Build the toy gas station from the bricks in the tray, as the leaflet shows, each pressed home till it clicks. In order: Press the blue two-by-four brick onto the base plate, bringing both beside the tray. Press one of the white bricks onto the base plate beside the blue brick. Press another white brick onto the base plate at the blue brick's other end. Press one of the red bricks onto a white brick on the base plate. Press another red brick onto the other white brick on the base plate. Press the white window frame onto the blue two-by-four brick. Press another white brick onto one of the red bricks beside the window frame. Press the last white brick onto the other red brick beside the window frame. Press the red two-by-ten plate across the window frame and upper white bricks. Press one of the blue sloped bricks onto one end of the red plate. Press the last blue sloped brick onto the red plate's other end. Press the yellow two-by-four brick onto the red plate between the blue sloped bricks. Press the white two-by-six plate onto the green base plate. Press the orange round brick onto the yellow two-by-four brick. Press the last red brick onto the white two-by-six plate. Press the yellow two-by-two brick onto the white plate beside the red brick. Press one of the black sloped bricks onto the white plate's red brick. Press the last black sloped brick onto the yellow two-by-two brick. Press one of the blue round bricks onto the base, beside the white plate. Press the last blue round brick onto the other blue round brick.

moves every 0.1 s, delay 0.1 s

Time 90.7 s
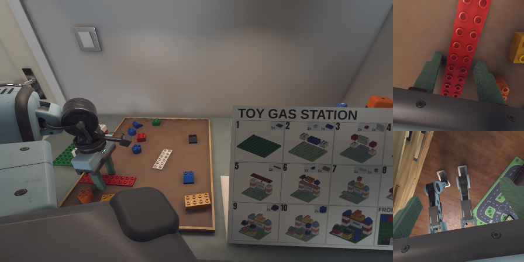C535 R559566234499600500560501420110e603523172 L431604339500600500490500400045e369532297 E553534

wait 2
L500499500499499500500
L500499500499499500460
L500500500500500500460
L500500500500500500462
hold
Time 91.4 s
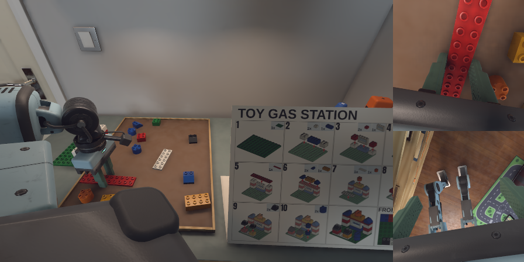C535 R559566234499600500560501420110e603523172 L431604339500600500491500400031e370532297 E553534

hold
hold
L500490500
L499479502500498500500
L495470507500489500500
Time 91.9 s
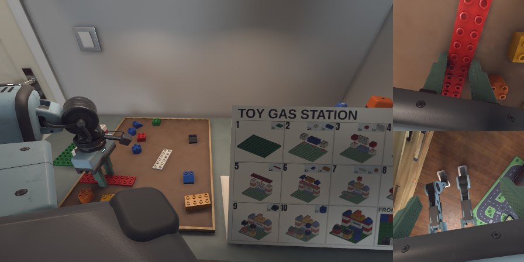C535 R559566234499600500560501420110e603523172 L431601339500600500491500400031e369531296 E553534

L490466514500479500500e499496495
L482471524500469500500e501497499
L476479532500461501500e502494503
L473486537500458501500e504492507
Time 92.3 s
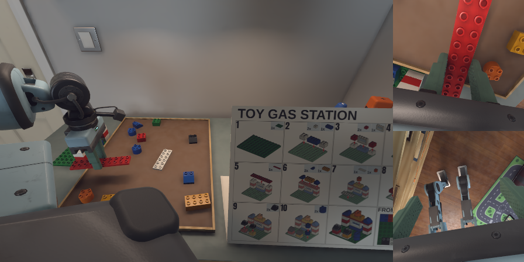C535 R559566234499600500560501420110e603523172 L425588347500600500528499404031e370529295 E553534

L472491538500458501500e504493509
L471493538500458501500e505494511
L471494538501458501500e506495513
L475496534501458501500e506495513
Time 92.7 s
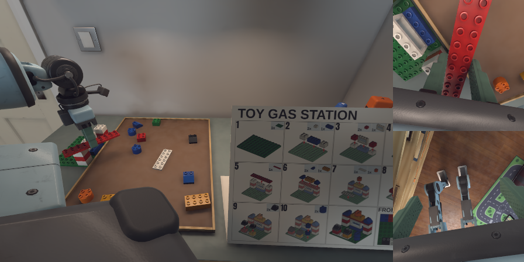C535 R559566234499600500560501420110e603523172 L413584364500600499580499439031e372526300 E553534

L479498528501460501500e506496512
L486502518501468501500e505497510
L493506509501477501500e502499505
L497505503500488501500
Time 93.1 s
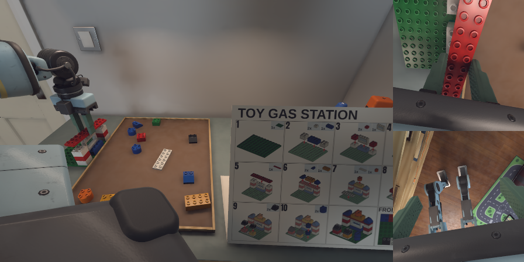C535 R559566234499600500560501420110e603523172 L406583374500600499599499488031e374525304 E553534

hold
L500500500500500500500
hold
L501501500
L501505500
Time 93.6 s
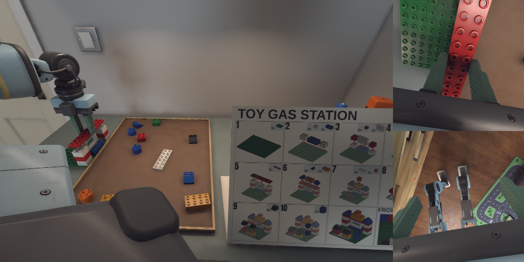C535 R559566234499600500560501420110e603523172 L406585374500600500600500495031e374525305 E553534

L502510500501500499500
L501509500
L500506500
L500504500
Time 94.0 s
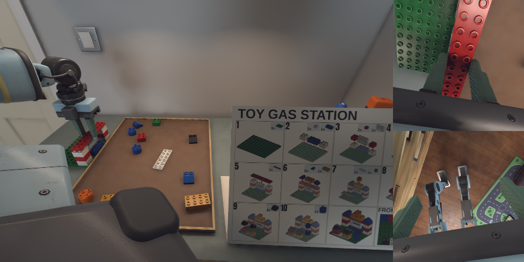C535 R559566234499600500560501420110e603523172 L406588374501600500600499495031e374526304 E553534

hold
L500503502
hold
L502503500
L502503498
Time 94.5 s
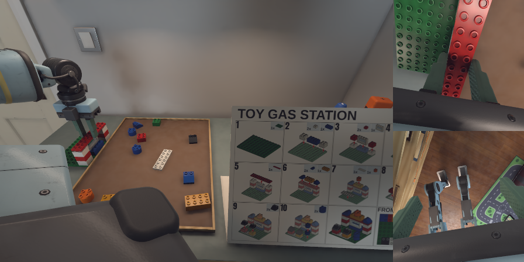C535 R559566235499600500560501420110e603523173 L406588375501600500600499495031e374526305 E553534

L500504498
L497504499
L498505500
L499506500
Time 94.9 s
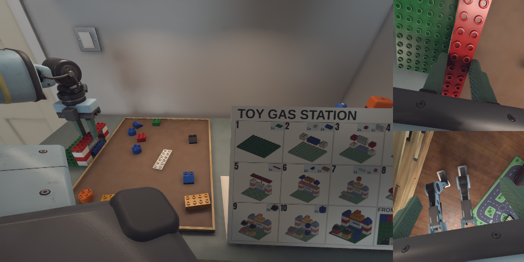C535 R559566235499600500560501420110e603523173 L406588374501600500600499495031e374526305 E553534

L500506501
hold
hold
L500501501
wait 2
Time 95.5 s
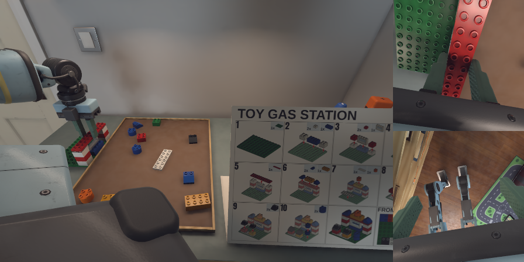C535 R559566234499600500560501420110e603523172 L406588374501600500600499495031e374525305 E553534

hold
L500500500
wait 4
L500500500500500500510
L500500500500500500507
hold
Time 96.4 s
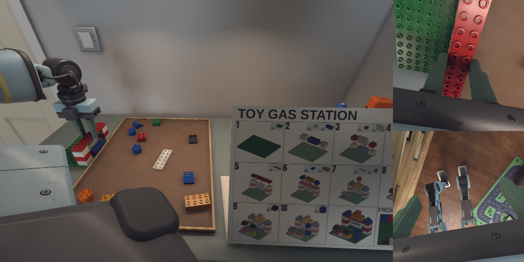C535 R559566234499600500560501420110e603523172 L406588374501600500600499495039e374525305 E553534

hold
L500495500
L500486500
L500486499500500500475
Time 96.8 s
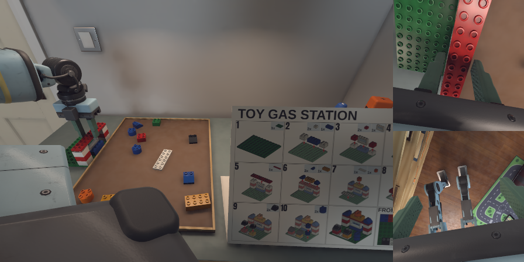C535 R559566234499600500560501420110e603523172 L406587374501600500600499495038e374525304 E553534

L500495500500500501500
L500502500
L501505500
L500508500
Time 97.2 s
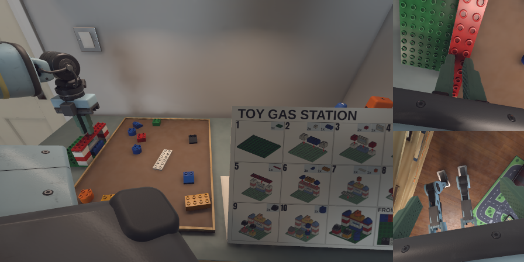C535 R559566234499600500560501420110e603523172 L406585374500600500600500495013e374524304 E553534

L500512500
L500515500
L500519500
L500520500
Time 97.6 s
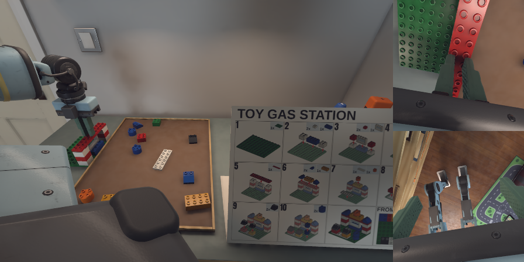C535 R559566235499600500560501420110e603523173 L406587375500600502600500495013e374524305 E553534

hold
L500514500
L500505500e499504501
L500501500
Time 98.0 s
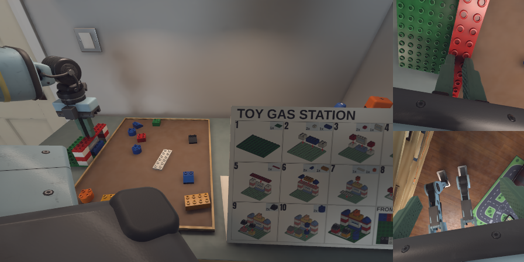C535 R559566235499600500560501420110e603523173 L406587375500600501600500495013e374525305 E553534

hold
hold
L502490502500505500500
L505481506500510500533
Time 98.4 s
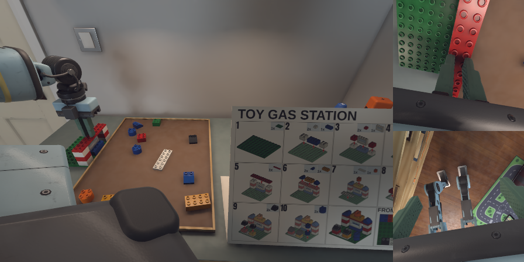C535 R559566235499600500560501420110e603523172 L406586375500600500600500492013e374525305 E553534

L513485519500514500500
L522496533500517500500
L528504542500518500500e522517544
L530508544500518500500e526522546
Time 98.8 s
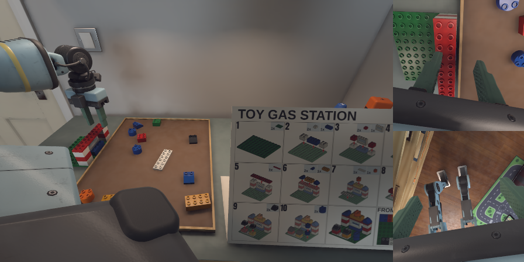C535 R559566234499600500560501420110e603523172 L415582387500600500595500469046e380528318 E553534

L530509544500518500500
L529509543501518500500
L528510542501518501500
L526511539501518501500
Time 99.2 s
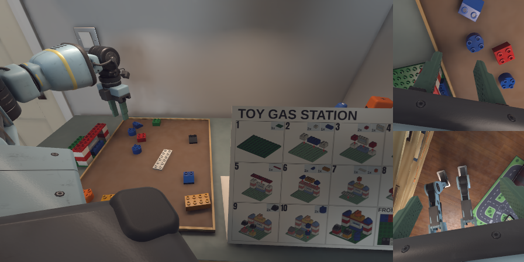C535 R559566234499600500560501420110e603523172 L427586405500600500583500445046e395539336 E553534

L519514528500514500500
L512515518500510500500
L505509509
hold
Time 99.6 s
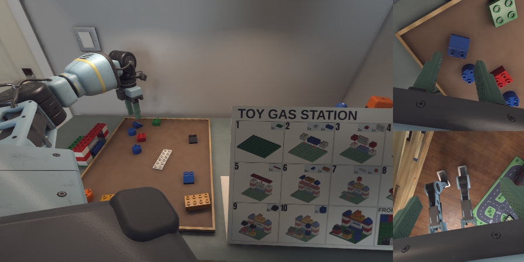C535 R559566234499600500560501420110e603523172 L434591414500600499573499432046e405546343 E553534

hold
hold
L498509499
L497519499
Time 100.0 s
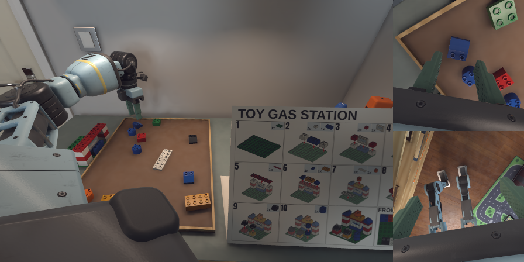C535 R559566234499600500560501420110e603523172 L433593414500600500574500432046e404546343 E553534

L498522499500499500500
L500519499
L500512500
L500505500
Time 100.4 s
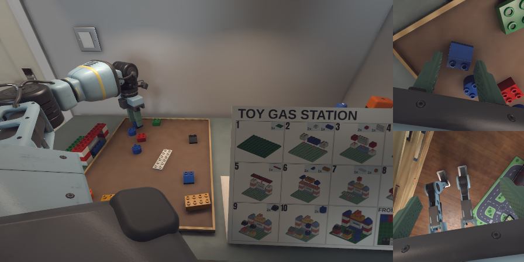C535 R559566234499600500560501420110e603523172 L433600414500600500574500433046e403546343 E553534

L500502500
hold
hold
L500500500500500500460
L500500500500500500460
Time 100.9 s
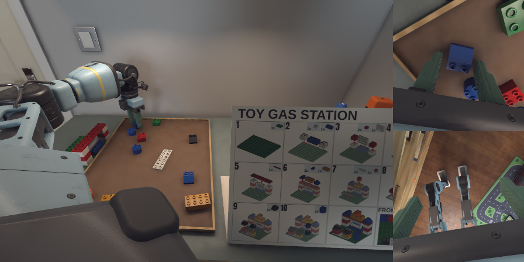C535 R559566234499600500560501420110e603523172 L433601414500600500574500433038e403546343 E553534

L500500500500500500461
hold
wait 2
L500489500
L499477499500499500500
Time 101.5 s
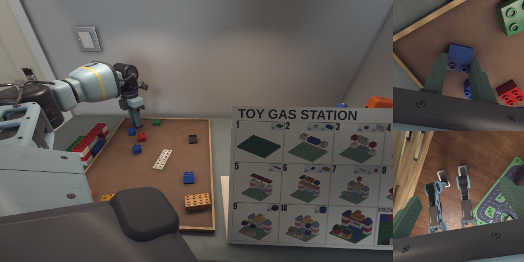C535 R559566234499600500560501420110e603523172 L433601414500600500574500433030e403546343 E553534

L493468493501495500500
L486465486500489501500
L476468478500483500500
L470475471500479500500e469477472
